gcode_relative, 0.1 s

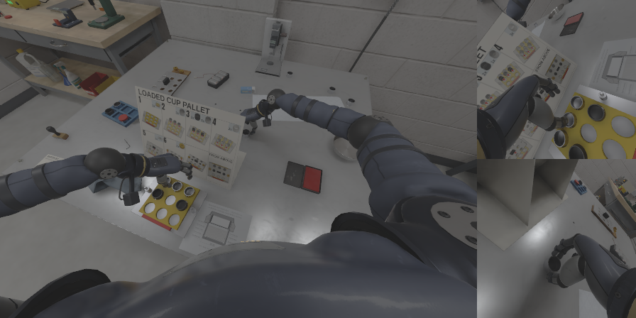R 607 -146 768, 1 0 -100, 40 92 0, 37, tips 15 20 125, 24 72 126, 6 73 126, -10 40 66, -21 39 60. L 375 149 844, 0 0 -100, -36 93 0, 54, tips 15 -12 125, 24 -81 126, 6 -82 126, -10 -40 66, -21 -39 60. Base. Camera 117 -13 1357, 51 -10 -86, -19 -98 0

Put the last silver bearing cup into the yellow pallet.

T1 G91 G1 X0.0 Y0.0 Z0.0 A0.0 B0.0 C0.0 S18.9
T1 M100 (thumb) 0.1 1.7 0.0
T1 M100 (index) 0.0 -2.0 0.0
T1 M100 (middle) 0.0 -2.1 0.0
T2 G91 G1 X0.0 Y0.0 Z0.0 A0.0 B0.0 C0.0 S54.4
